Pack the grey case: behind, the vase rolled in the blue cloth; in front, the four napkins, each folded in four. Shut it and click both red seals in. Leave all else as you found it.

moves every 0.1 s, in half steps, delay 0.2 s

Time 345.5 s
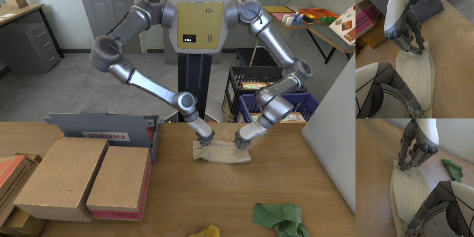C544 R529665381499600501579501439000t517543633i518558634m507548568r489547560e433572413 L571665378501600500594499533000t517457633i518441634m507452568r489453560e647615453

R496502504t500508497i501492497m500500502r500499502 Lt500492497i501508497m500500501r500501502
R494502506t500501499i500500499m500500504r500499505e500498500 L504502502t499499499i500501499m500501505r500502506
R492502506t499495501i499506501m500500507r500496508e496500502 L506500504t499505501i499495501m500501510r500502507
R492502506i499505501m499499509r500497508e496502502 L506500504t499506501r500501506
R492502506t499491501i499507501r500499506e496502502 L504502502t499507501i499495501r500501506
R492502504t499494501i499505501m500499504e496502502 L504502502t499503500i499496501m499500502
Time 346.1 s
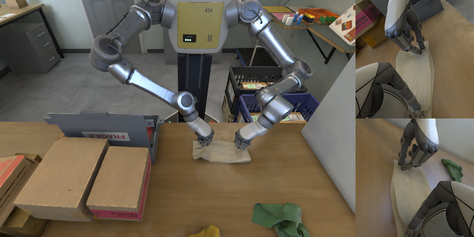C544 R528665382499600501579501439000t517541633i517561635m507548574r489543567e432572414 L572665378501600500594499533000t517459634i517438635m507453576r489456567e648615454

R492504504t499491501i499508501m500500502e496502502 L506502502t499504500i499493501m499500502
R492504504t499494501i499506501e496502502 L506502504t500501500m500500502
R492504504t499492500i499509500e496502502 Lt499504500i499492500
R492504504t499495500i499506500e496502502 L504502502t500501500
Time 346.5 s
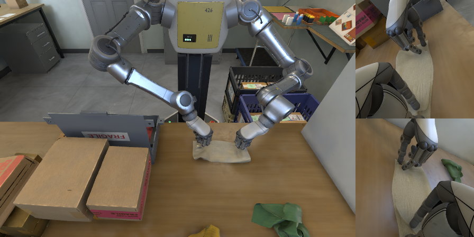C544 R527665383499600501580501439007t516533634i517566635m507547580r489543571e431572414 L573665378501600500594499533005t516465634i517434635m506453580r489456571e649615454

R492504504t499493500i499509500e496502502 L504502502t499504500i499491500
R492502506t499493500i499508500e496502502 L504502504i499493501
R492502506t499490500i499511500e496502502 L504502504t499505500i499492501
R492502506t498490500i499512500e496502502 L504502504i499493501
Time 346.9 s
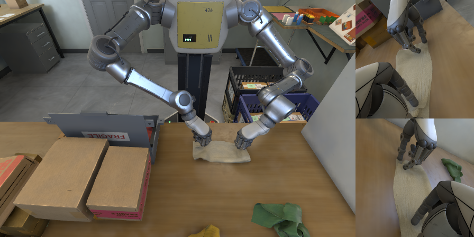C544 R526665384499600501579501439016t515528634i516573635m507547580r489543571e430572415 L574665378501600500594499533012t516468634i516428635m507453580r489456571e649614455

Rt499495500e500502500
Rt500502500
R500502500500500500500t501505500i500503501
Ri500501501 Li500497501
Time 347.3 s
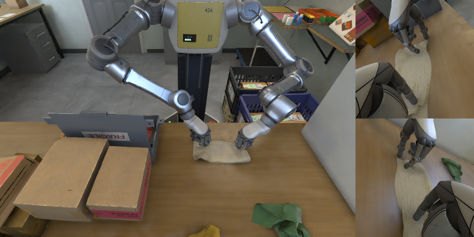C544 R525665385499600501579501439030t513519634i516583635m507547580r489543571e429572415 L574665379501600500594500533017t515472634i516424635m507453580r489456571e650614455

Ri500500501
Ri500500501 Li500498501
Ri500499501
Ri500498500 Li499499500
R498502502i500498500 L498502502
R498496502i500497500 L498496502
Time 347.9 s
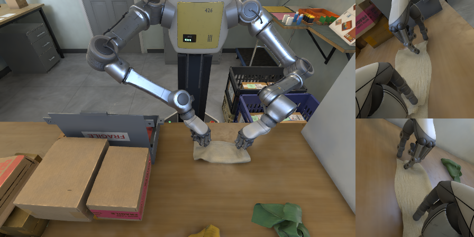C544 R525665384500600500579500439025t514523634i516581636m507547580r489543571e428572415 L574665379500600500594500533017t515472634i516424636m507453580r489456571e650614455

R498490502 L498490502i500500501
R498480502i500496500 L498482502
R500472502i500498500 L500474504i500503500
R500470502 L500468504i500503499
R500470500500496500500t500499500i500501500 L500466502500498500500
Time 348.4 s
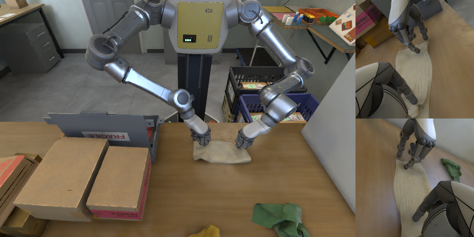C544 R525662384499600501579501439023t514523634i516578636m507547580r489543571e428569415 L574662379501600500594499533018t515472634i516424636m507453580r489456571e651613455

R502470498500490500500 L504466498500496500500
R508472494500484500500t500498500i500502500e520458488 L512466496500496500500
R516474488500482500500e528452486 L520466494500494500500
R526476482500480498500t500498500i500502500e542450482 L530466492500494500500
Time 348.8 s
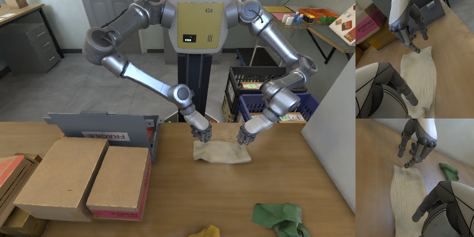C544 R525656384499600500582501443024t514523634i516579636m507547580r489543571e429562414 L575655378501600500594499535016t515472634i516426635m507453580r489456571e653610454

R532478476500480498500e552450480 L540466490500494502500e506490498
R534478472500482500500t500498500i500502499e560452482 L544466488e518472502
R534480472500484500500e562456484 L542470488500496500500
R530484476498486500500i500501500e556464488 L538472488500494500500
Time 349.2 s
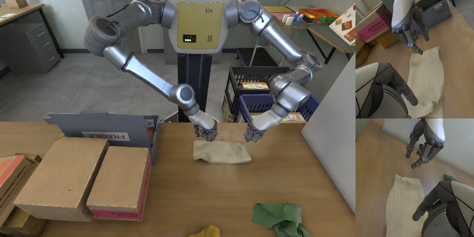C544 R532651378500600501590501457028t514520634i516581636m507547580r489543571e439551410 L584648376500600500592500539016t515472634i516426635m507453580r489456571e657605455

R520488482498490500500t500499500 L528480492
R512492490500494500500 L518486496
hold
hold
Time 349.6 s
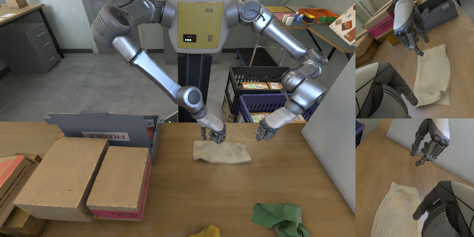C544 R537649374500600500594500465030t513519634i516583636m507547580r489543571e449544408 L590644373500600500591500541016t515472634i516426635m507453580r489456571e660601456

hold
R498498502
hold
hold
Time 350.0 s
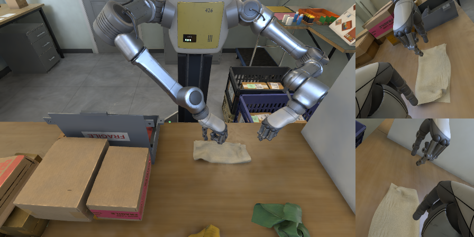C544 R538648373500600500594500465030t513519634i516583636m507547580r489543571e449544408 L591643373500600500591500541016t515472634i516426635m507453580r489456571e660601456

hold
R504502502500498498500 L496498502
R510506500500494498500
R516512498500490500500
R522516496498488500500
